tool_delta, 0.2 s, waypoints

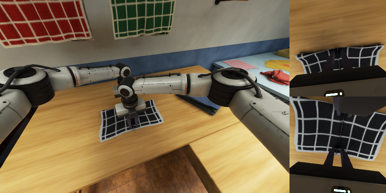R -63 473 292, 0 100 0, 95 0 32, 24. L -106 473 424, 0 100 0, 94 0 33, 25. Base. Head 0 42. Camera 1287, 0 67 74, 100 0 0

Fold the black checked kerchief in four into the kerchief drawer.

R500500502500500500496 L500500504500500500496 B500500500 E501500
